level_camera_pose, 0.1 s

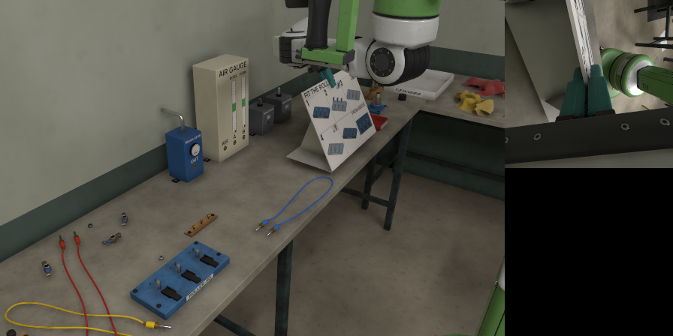R 299 536 1582, 48 86 -17, 71 -50 -50, 7. Base. Camera 798, 0 49 87, 100 0 0
R575634645548586483571450450007 B500500500

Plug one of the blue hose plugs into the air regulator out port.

R584634648549586483571450450000
